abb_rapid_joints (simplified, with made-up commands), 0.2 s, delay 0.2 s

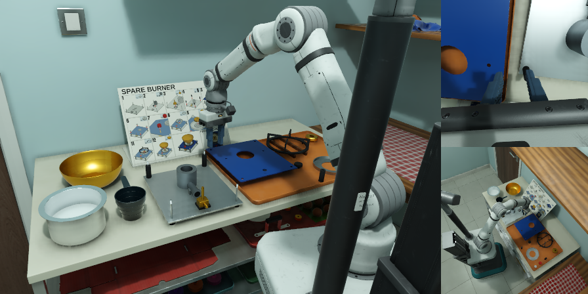R joints -25 32 93 0 55 -3, 576 242 116, 0 0 -100, -47 88 0, 36. Torso joints 435. Base. Camera -451 436 585, 89 -18 -42, -19 -98 3
MoveAbsJ [-25.2,32.4,93.0,-0.1,54.7,-2.7], v10, fine, tool0;
g_MoveTo 35.9;
Set_torso [435.0];
Set_base [0.0,0.0,0.0];

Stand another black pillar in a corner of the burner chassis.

MoveAbsJ [-16.9,24.9,107.2,-0.1,48.3,-11.0], v300, fine, tool0;
